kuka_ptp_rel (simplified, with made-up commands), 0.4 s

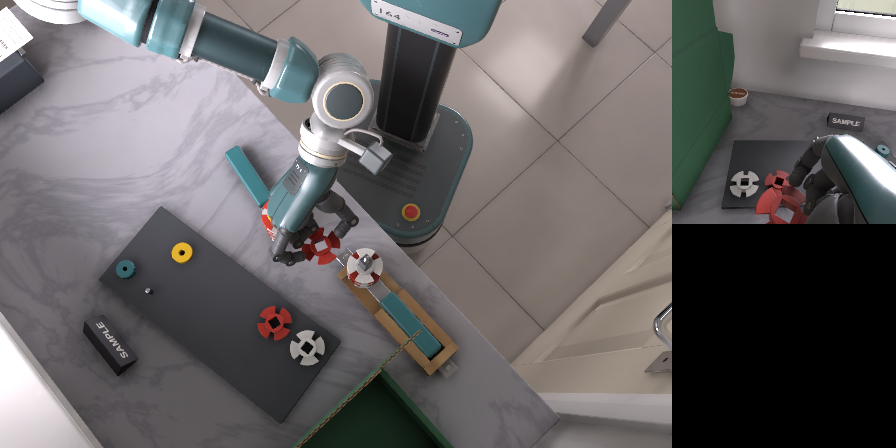R joints 119 28 -111 136 -122 81 -23, 452 24 155, 28 43 -86, 83 -56 -1, 30, tips 16 16 108, 16 76 107, 6 45 63, -10 43 56, -22 42 51. Torso joints 635. Camera 609 119 981, -23 -11 -97, -40 92 -1

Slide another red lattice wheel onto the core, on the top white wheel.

PTP_REL {A1 1.28, A2 -0.16, A3 -0.36, A4 1.14, A5 1.14, A6 -6.72, A7 -10.81}
GRIP(14.5)
SET_torso({t1 -1.0})
